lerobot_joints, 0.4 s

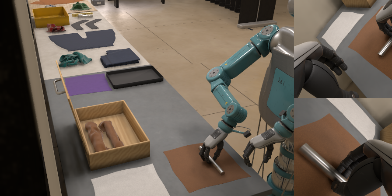R joints 54 14 -83 94 15 -81 79, 462 5 866, 0 0 -100, 100 5 0, 17, tips 15 32 123, 21 64 125, 4 64 125. L joints 47 58 -58 137 36 -80 58, 400 197 992, 0 0 -100, -98 21 0, 48, tips 15 -16 125, 21 -78 125, 4 -79 126. Torso joints 372. Base. Camera 1070 892 1736, -30 -82 -48, -94 34 0
{"right_j1.pos": 54.3, "right_j2.pos": 13.5, "right_j3.pos": -82.8, "right_j4.pos": 94.3, "right_j5.pos": 14.6, "right_j6.pos": -81.1, "right_j7.pos": 78.7, "right_grip.pos": 18, "right_thumb_x.pos": 15.3, "right_thumb_y.pos": 31.7, "right_thumb_z.pos": 123.2, "right_index_x.pos": 21.1, "right_index_y.pos": 63.8, "right_index_z.pos": 125.0, "right_middle_x.pos": 3.8, "right_middle_y.pos": 63.7, "right_middle_z.pos": 125.1, "left_j1.pos": 47.2, "left_j2.pos": 58.1, "left_j3.pos": -57.5, "left_j4.pos": 137.2, "left_j5.pos": 35.8, "left_j6.pos": -79.9, "left_j7.pos": 58.1, "left_grip.pos": 50, "left_thumb_x.pos": 14.5, "left_thumb_y.pos": -15.8, "left_thumb_z.pos": 124.7, "left_index_x.pos": 21.1, "left_index_y.pos": -78.1, "left_index_z.pos": 125.2, "left_middle_x.pos": 3.8, "left_middle_y.pos": -78.7, "left_middle_z.pos": 125.6, "t1.pos": 372.2, "forward.pos": 0.0, "left.pos": 0.0, "turn_left.pos": 0.0}

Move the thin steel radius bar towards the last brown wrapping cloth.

{"right_j1.pos": 54.4, "right_j2.pos": 13.5, "right_j3.pos": -82.9, "right_j4.pos": 94.3, "right_j5.pos": 14.7, "right_j6.pos": -81.2, "right_j7.pos": 78.7, "right_grip.pos": 24, "right_thumb_x.pos": 15.3, "right_thumb_y.pos": 28.4, "right_thumb_z.pos": 122.7, "right_index_x.pos": 20.8, "right_index_y.pos": 67.3, "right_index_z.pos": 125.0, "right_middle_x.pos": 3.8, "right_middle_y.pos": 67.1, "right_middle_z.pos": 125.0, "left_j1.pos": 47.2, "left_j2.pos": 58.2, "left_j3.pos": -57.5, "left_j4.pos": 137.2, "left_j5.pos": 35.9, "left_j6.pos": -79.9, "left_j7.pos": 58.1, "left_grip.pos": 50, "left_thumb_x.pos": 14.7, "left_thumb_y.pos": -16.1, "left_thumb_z.pos": 124.7, "left_index_x.pos": 21.0, "left_index_y.pos": -77.7, "left_index_z.pos": 125.2, "left_middle_x.pos": 3.8, "left_middle_y.pos": -78.8, "left_middle_z.pos": 125.6, "t1.pos": 372.1, "forward.pos": 0.0, "left.pos": -0.2, "turn_left.pos": 0.0}
